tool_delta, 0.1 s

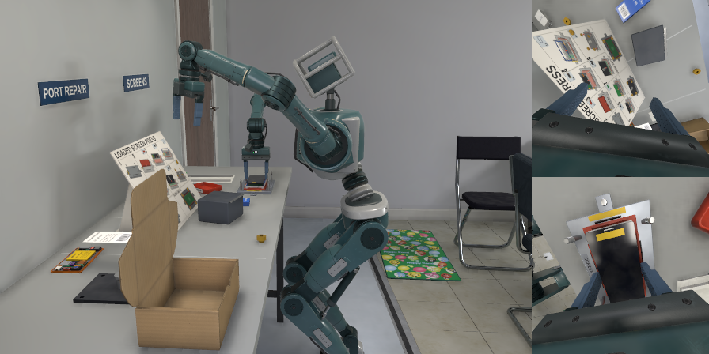R -44 454 1917, -1 100 0, -100 0 9, 70. L -253 172 1527, -12 99 3, 65 10 -75, 110. Base. Camera 504, 0 23 97, 100 1 0

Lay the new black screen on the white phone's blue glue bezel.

R499499502501499500498 B500500500
